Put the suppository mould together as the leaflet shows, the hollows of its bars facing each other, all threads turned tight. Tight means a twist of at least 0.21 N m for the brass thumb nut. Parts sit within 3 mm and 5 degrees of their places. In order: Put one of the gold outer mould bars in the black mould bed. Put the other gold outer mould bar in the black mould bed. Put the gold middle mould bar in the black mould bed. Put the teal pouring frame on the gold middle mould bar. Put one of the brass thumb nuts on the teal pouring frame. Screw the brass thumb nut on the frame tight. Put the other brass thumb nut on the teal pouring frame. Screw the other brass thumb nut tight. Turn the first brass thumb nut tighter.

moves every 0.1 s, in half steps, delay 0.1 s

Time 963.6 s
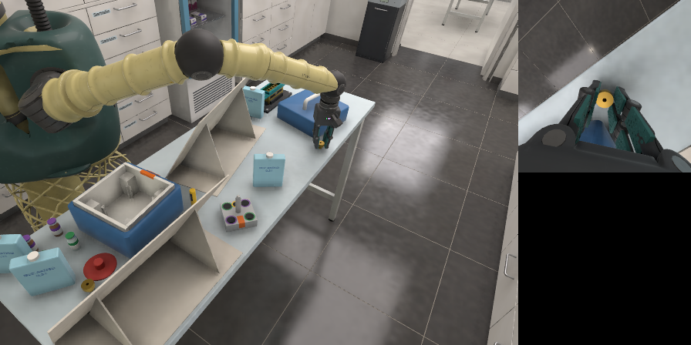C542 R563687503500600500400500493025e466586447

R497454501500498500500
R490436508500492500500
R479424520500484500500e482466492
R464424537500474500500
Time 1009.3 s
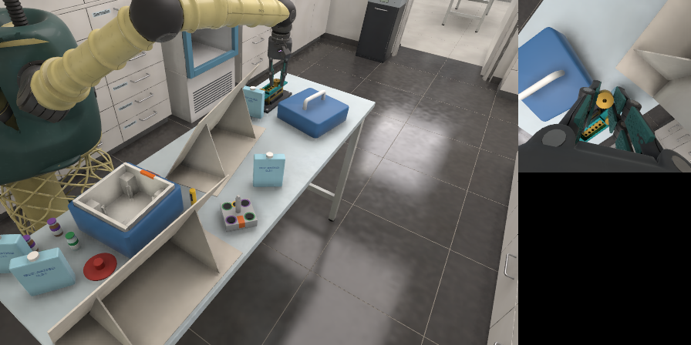C542 R521646544500600500400500503024e443566451

R498496496 B503500512
R499498495
hold
hold
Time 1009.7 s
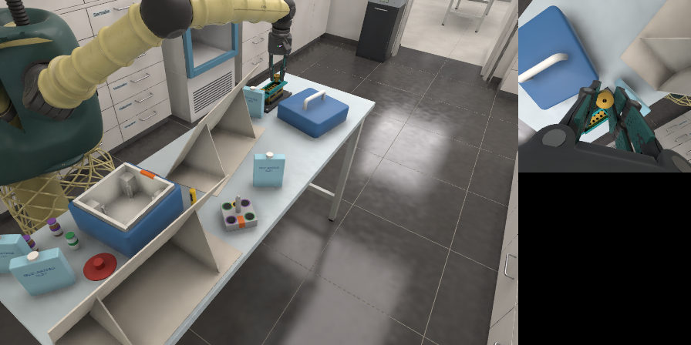C542 R521646550500600500400500500024e447566458

hold
R501500510500498500500
R503500523500496500500
R507504544500492500500
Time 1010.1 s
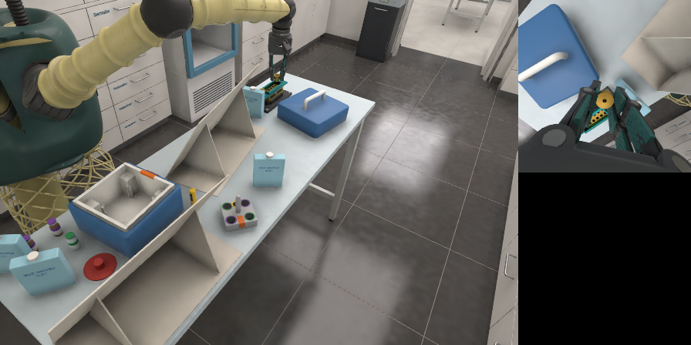C542 R522646551500600500400500499024e448566458

R510506562500486500500
R512510577500476500500
R515510585501468498500
R515512585501464498500e525528571
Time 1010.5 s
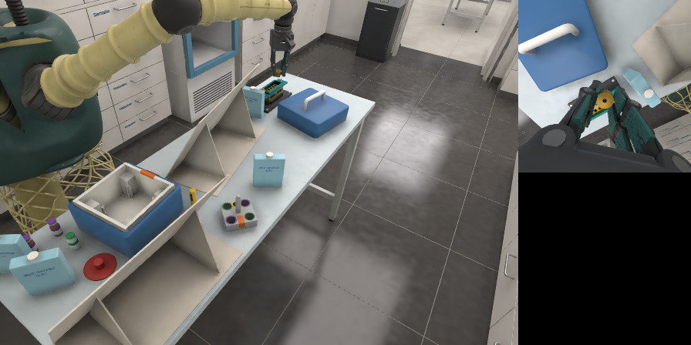C542 R524647566499600500401499485024e451568470

R515512585501464498500e524532570
R515514581501464498500e521532571
R512514577501464498500
R511516572501466498500
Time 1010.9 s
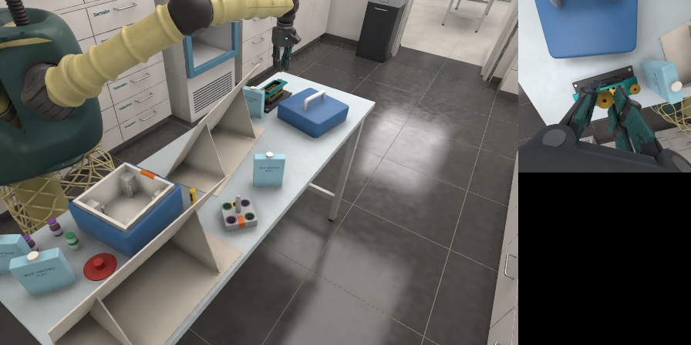C542 R527650583499600500409499459024e456574486

R511516564501468498500
R509516552501472498500
R508516542501478498500
R506516534501482498500
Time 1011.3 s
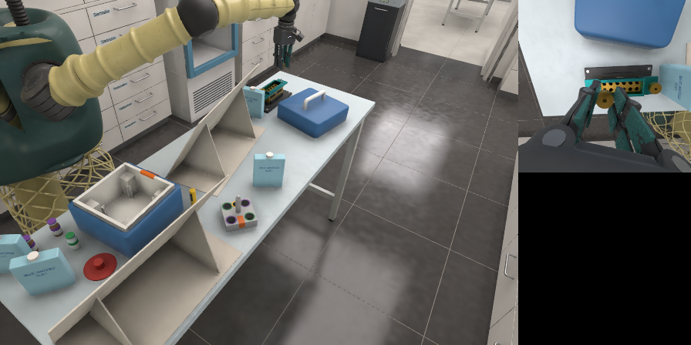C542 R529654596499600500421499439024e458580499

R504516528501484498500
R503516523500486500500
R501516517500488500500
R501518514500490500500
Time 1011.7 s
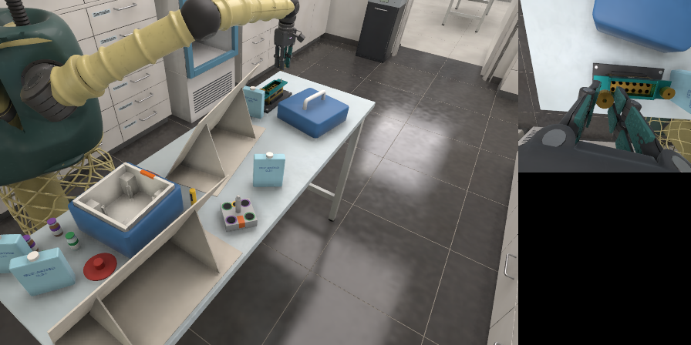C542 R530658602499600500428499430024e459584506

R503518511501492498500
R502524508501492498500e509520501
R500530507500494500500e510522503
R500530504
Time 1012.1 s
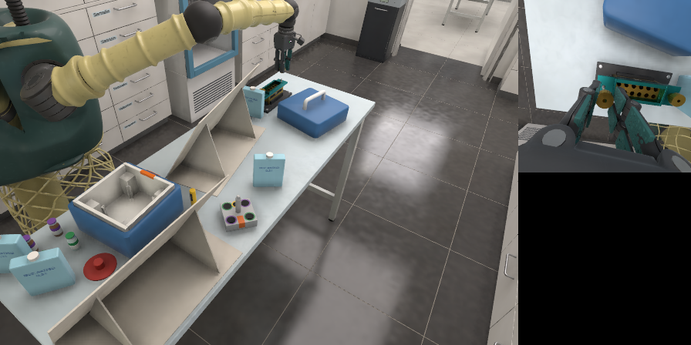C542 R531663604500600500433500426024e461587508

R499520502
R498512499
R500506500
R500504500
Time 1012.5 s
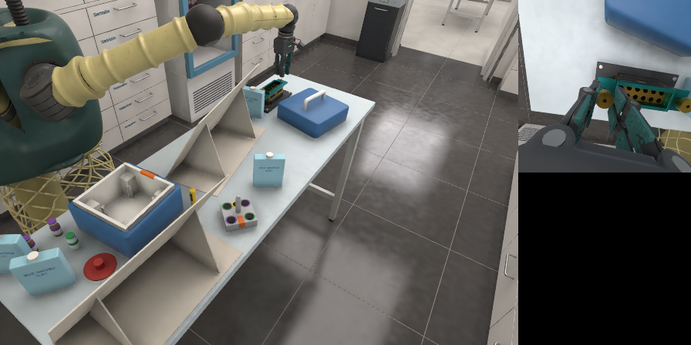C542 R531667605500600500433500425024e462590508

R499502502
hold
R498500499
hold
hold
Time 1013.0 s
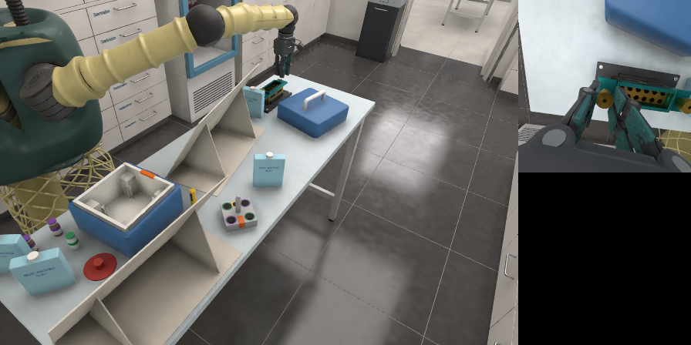C542 R531668605500600500433500425024e462590508

hold
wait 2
R501500503
R502502504
R502504504
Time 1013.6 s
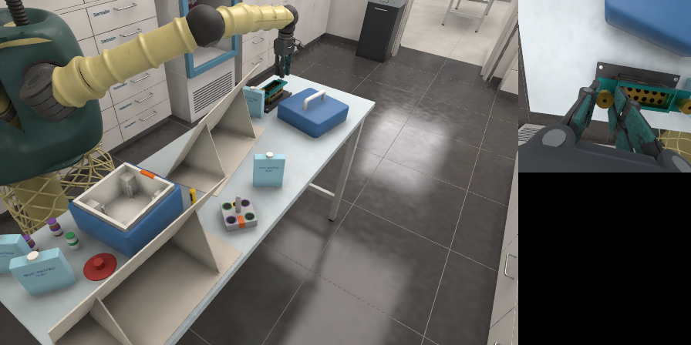C542 R531668605500600500433500425024e462590508

R500506500
R498506499
R500506500
R499508502
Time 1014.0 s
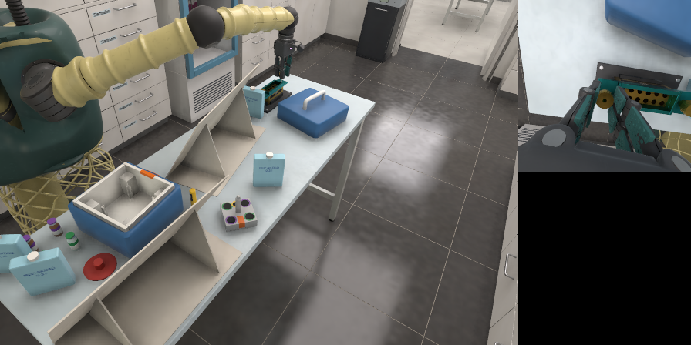C542 R531669605500600500433500425024e462591509

R499510502
R500510500
R500508500
R500504500501508498500
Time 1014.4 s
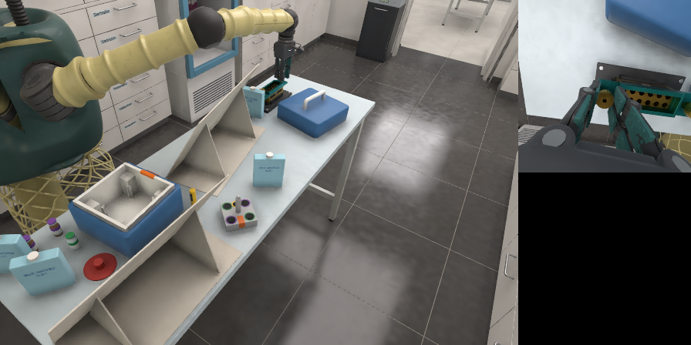C542 R531672605499600500433499425024e462592509

R502500501501522498500
R502500501500554500500
R502500501500586500500e490484508
R501500503500602500500
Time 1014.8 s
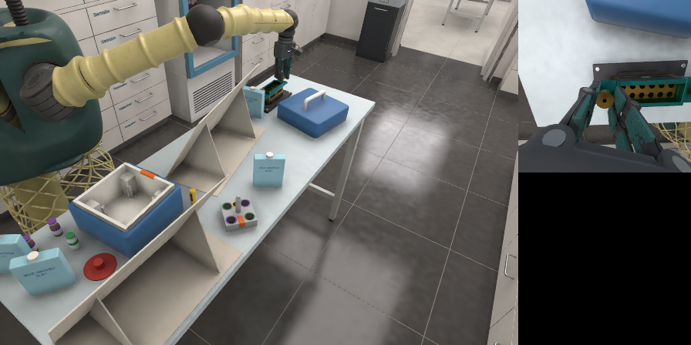C542 R531672605499600500415499447024e461591510

R502500501500604500500e487480513
R501500503500604500500
R501500503500606500500
R501500503500606500500e486478520
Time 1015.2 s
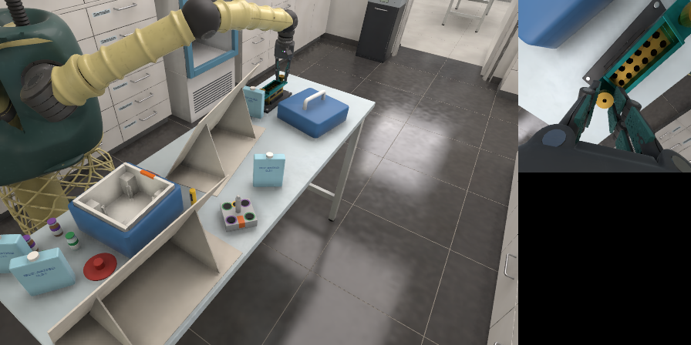C542 R531672605500600500402500522024e459586513

R501500503499604502500
R501500503499604502500
R501498503500606500500e481478524
R501498503500606500500
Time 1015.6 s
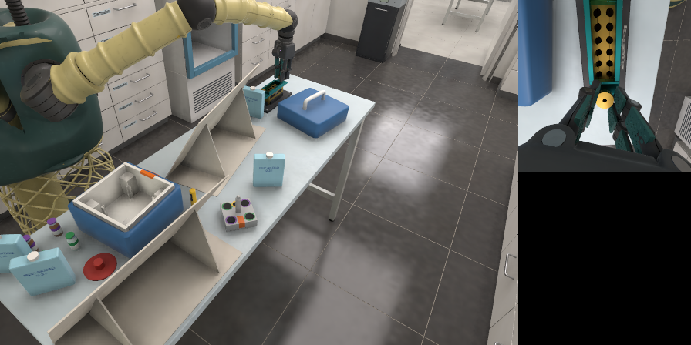C542 R531672605500600500446500584024e455581518

R501498503500606500500
R501498503500604500500
R501498503500604500500e479482527
R501498503500604500500
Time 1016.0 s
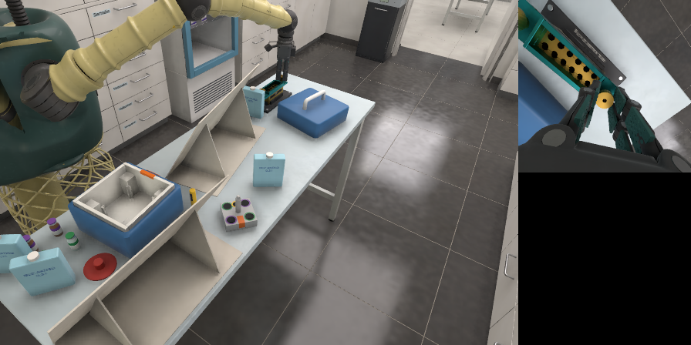C542 R531672605500600500521500598024e451577524

R501498503500604500500
R500498504500606500500e477486535
R500498504500604500500
R500498504500604500500
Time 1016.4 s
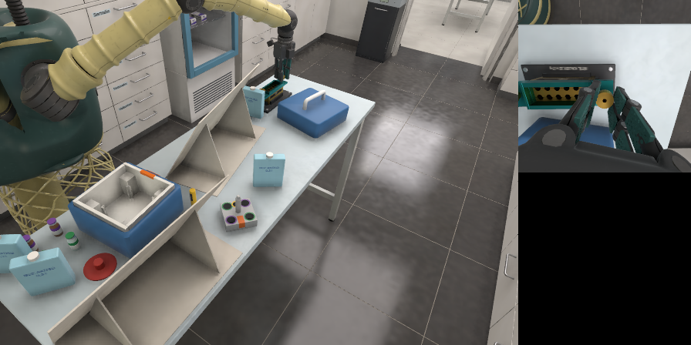C542 R531672605500600500584500555024e446573530

R500498504500606500500
R500498504500606500500e478496538
R500498504500598500500
R500498504500562500500
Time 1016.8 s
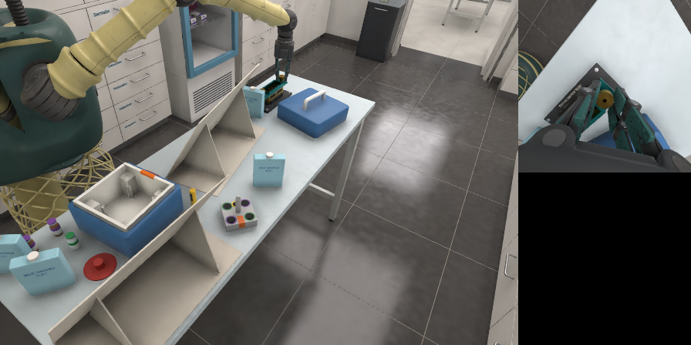C542 R531672604500600499598499480024e441571538

hold
hold
hold
R500496504502494501510
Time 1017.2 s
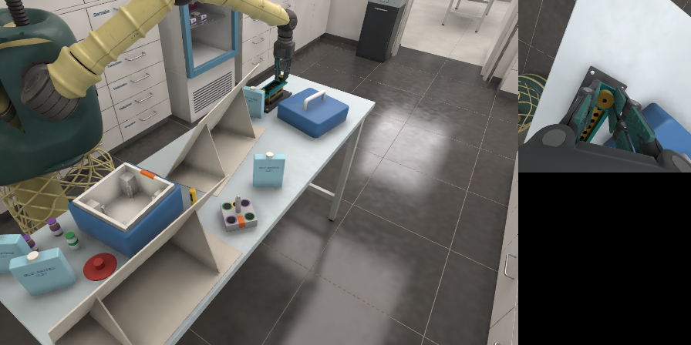C542 R531672604500600499593499463024e439571541

R500494504502480501500
R501494503500446500500
R500498500501414498500
R501500498501398498500e527504458
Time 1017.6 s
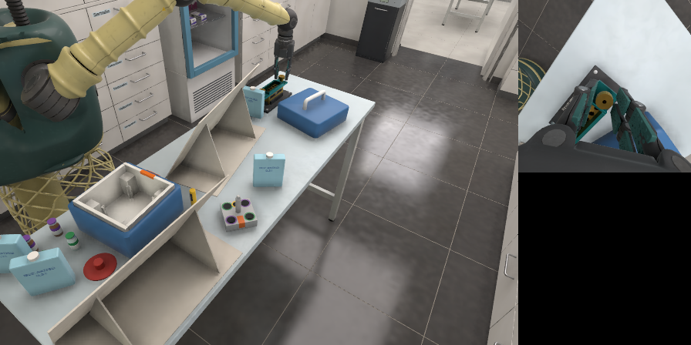C542 R531671606500600499600500491035e440571539

R499500497500396500500
R500500500500398500500
R499500502500398500500e524514463
R500500500500396500500
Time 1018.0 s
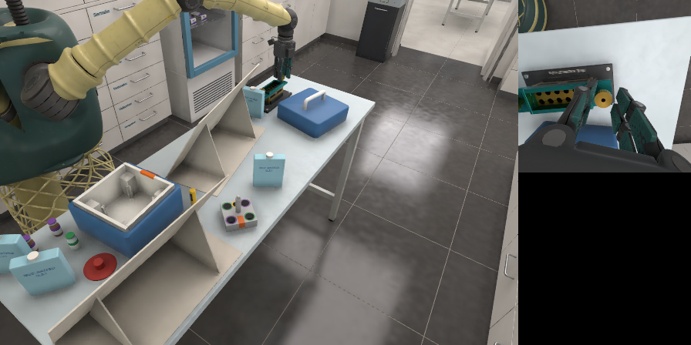C542 R531671605501600500577500564035e445573531

R499500497500396500500
R500500500501398498500e522518467
R499498502501398498500
R498500499500398500500
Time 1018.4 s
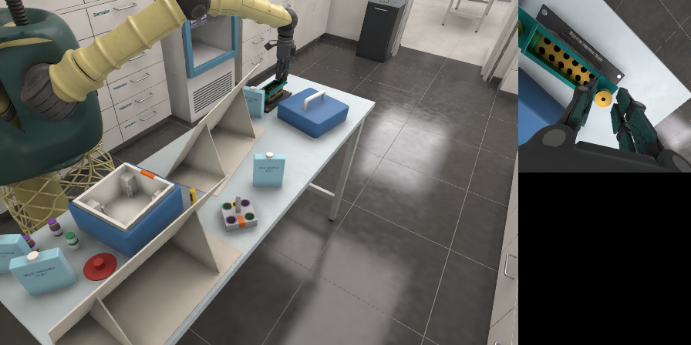C542 R531671605501600500510500600035e450576524

R498500499498398499500e522522471
R500500500500396500500
R500500500500398500500
R500500500500398500500
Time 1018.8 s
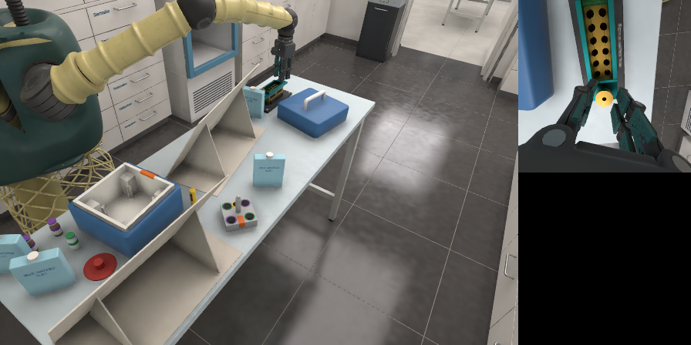C542 R531671605500600500437500578035e455581518

R499498502500398500500e518524478
R500500500501398498500
R501502498501398498500
R498500499500398500500e515524483
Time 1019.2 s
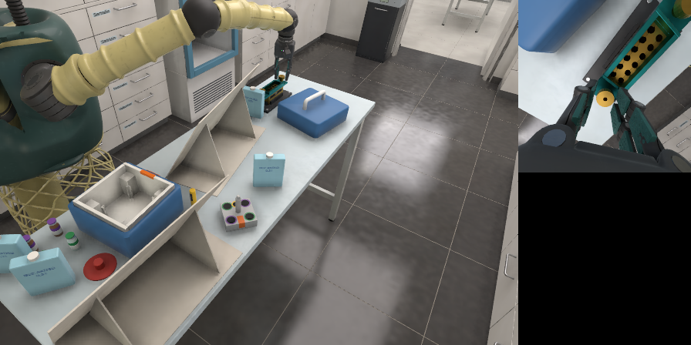C542 R531672605500600500401500511035e459586513

R497498501498396499500
R500500500500396500500
R500500500500398500500e514524485
R500500500501396498500
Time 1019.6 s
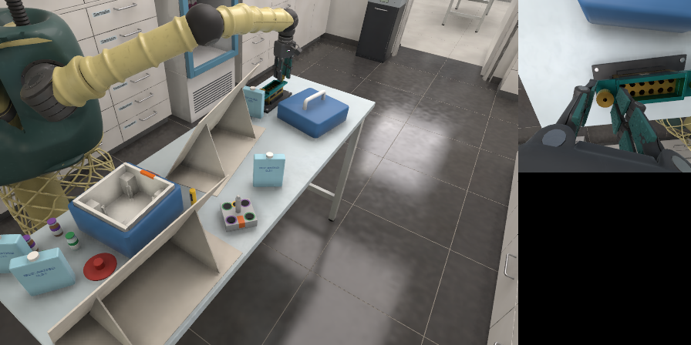C542 R531671605500600500421499438035e461590510

R500502500501396498500
R499498502500398500500e509522489
R497500501500396500500
R501502498500396500500
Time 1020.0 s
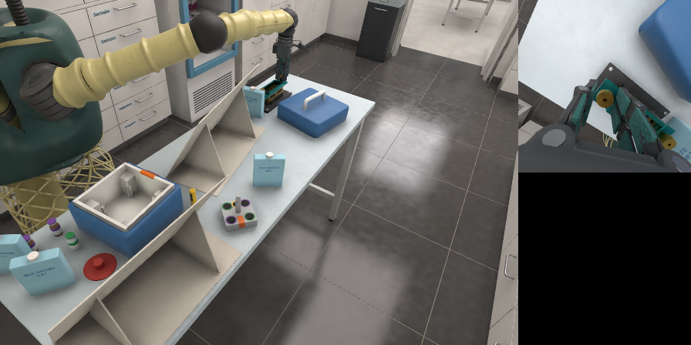C542 R531671605500600500487500401035e464595507

R500500500500404500500e507518492
R499498502500440500500
R500500500500480500500
R500498500
